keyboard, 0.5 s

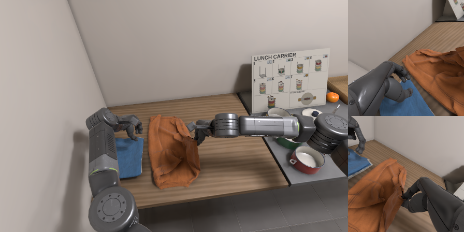R 69 635 509, -22 98 -4, -14 1 99, 0, tips 14 39 125, 22 48 125, 7 48 126, -10 43 56, -22 42 51. L -181 632 547, 19 98 -1, -17 3 -98, 22, tips 15 -28 124, 24 -65 125, 6 -66 125, -10 -40 66, -22 -39 59. Base. Camera 764, -3 69 72, 100 4 0

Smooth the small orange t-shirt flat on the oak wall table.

R> a47 f5 s7 j1
